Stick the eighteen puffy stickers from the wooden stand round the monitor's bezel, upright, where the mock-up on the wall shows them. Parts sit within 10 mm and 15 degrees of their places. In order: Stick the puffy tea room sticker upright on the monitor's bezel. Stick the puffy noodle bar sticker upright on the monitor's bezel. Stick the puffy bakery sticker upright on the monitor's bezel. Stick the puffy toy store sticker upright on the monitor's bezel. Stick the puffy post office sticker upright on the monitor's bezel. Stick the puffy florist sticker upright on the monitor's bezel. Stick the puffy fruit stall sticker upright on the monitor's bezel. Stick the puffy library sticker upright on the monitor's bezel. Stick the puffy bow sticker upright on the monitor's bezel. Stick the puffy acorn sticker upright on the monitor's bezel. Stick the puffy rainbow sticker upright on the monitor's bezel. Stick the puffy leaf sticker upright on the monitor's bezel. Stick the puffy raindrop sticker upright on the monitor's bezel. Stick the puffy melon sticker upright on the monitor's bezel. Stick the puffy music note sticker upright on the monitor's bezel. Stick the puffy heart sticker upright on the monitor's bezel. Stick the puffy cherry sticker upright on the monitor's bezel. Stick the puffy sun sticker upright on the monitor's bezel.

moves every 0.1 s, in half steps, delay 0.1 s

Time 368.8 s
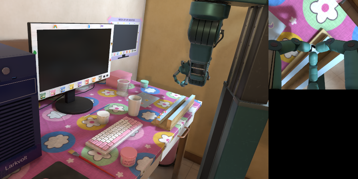C522 R583603569482595524593524474013t500485637i512507637m487507637e586571492

R401428498531478520500
R399428495531478520500
R400430492531480520500
R401430488531480520500
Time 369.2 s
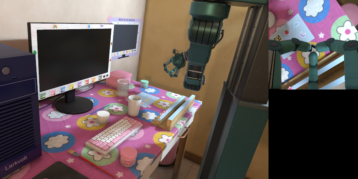C522 R561587569464584541591540496013t500485637i512507637m487507637e580576488

R399430485533480520500
R401430486531480520500
R401428484531480520500
R402428482531482520500
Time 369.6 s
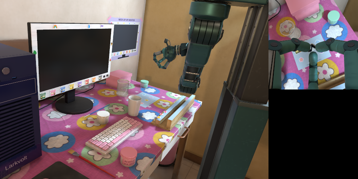C522 R539571566447566552584551521013t500485637i512507637m487507637e574579486

R404428480531482520500
R404426478531482520500
R404428478531482520500
R405428476531484520500
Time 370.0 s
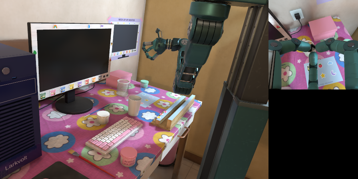C522 R517554561431545557572555543013t500485637i512507637m487507637e567580485

R403428476531484520500
R403428476529484518500
R403428476529486518500
R406434479527488517500
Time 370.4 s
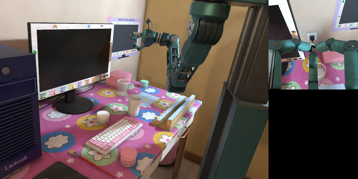C522 R495538556420522556558551563013t500485637i512507637m487507637e558579486

R409440485525488517500
R417454499521490516500
R426470513516494513500
R442484518512498510500
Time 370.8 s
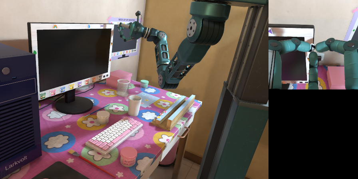C522 R477527556415504553548546574013t500485637i512507637m487507637e549575490

R456492516509500508500
R476498510
hold
hold
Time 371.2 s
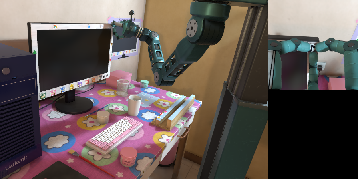C522 R470526558415499553547545576013t500485637i512507637m487507637e545574491

R502500500
hold
R500500502
R497498504t500503498i498498499m503497497
R497498504
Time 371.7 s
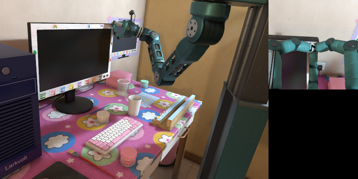C522 R471526558415499553547545576013t500485637i512507637m487507637e545573491

hold
hold
Ri497498498m504496497
Rt500506496i494496496m507495495
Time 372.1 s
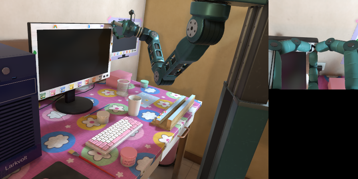C522 R470526559415499553547545576013t500485637i512507637m487507637e545573491

Ri493495495m508494495
Rm508494495
R497500504m508494494
R497498506500500502500m508494494
R497498504m508494494
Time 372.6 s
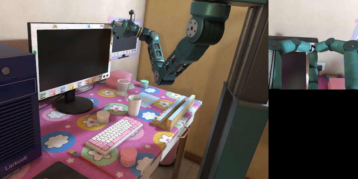C522 R470526559415499553547545576013t500485637i512507637m487507637e545573491

Rt500507495i492495494m509493493
Rt500508494i491494493m510493492
Rt500509494i490494492m511492491
Rm511492491
Rm511492491
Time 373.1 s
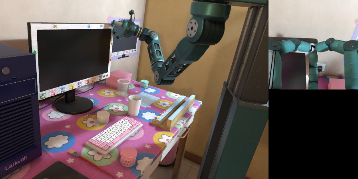C522 R470525559415498553546546576013t500485637i512507637m487507637e545573491

R495500503m511492491
Rm511492491
Rm511492491
Rm511492491
Rm511492491
R498502502i490493492m511492491
Ri490493492m511492491
Ri490493492m511492491
Ri490493492m511492491
R500500500i490493492m511492491
Ri490493492m511492491
Ri490493492m511492491
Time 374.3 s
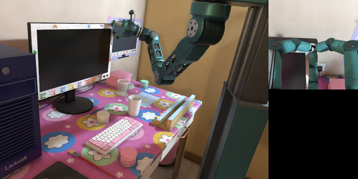C522 R470525559415498553546546576013t500485637i512507637m487507637e545573491

Ri490493492m511492491
Ri491494493m510492492
R498500502t500504497i495497497m505496496
R495500503t500499500i499500500m501500500
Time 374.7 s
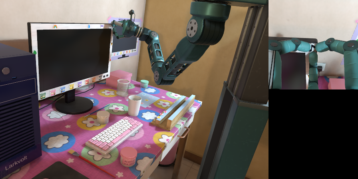C522 R470525559415498553546546576013t500485637i512507637m487507637e545573491

Ri501501500m499501500
Rt500499500
hold
R500500500
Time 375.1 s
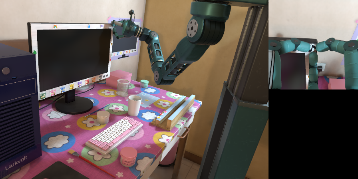C522 R470525559415498553546546576014t500484636i513507637m487507636e545573492

Rt500499501
Rm499501501
hold
hold
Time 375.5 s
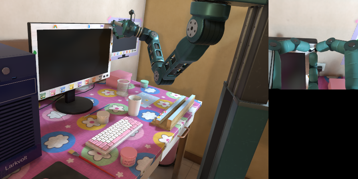C522 R470525559415498553546546576015t500484637i513508637m486508637e545573492

hold
Rt500504500i497498500m503498500
Rt500506500i495497500m505497500
Rm505497499
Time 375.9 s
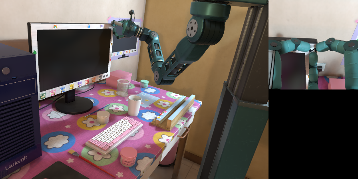C522 R470525559415498553546546576012t500485638i512507638m487508638e545573491

Rt500502498i498499498m504498497
Rt500502497i499499497m504498496
Rt500501497
hold
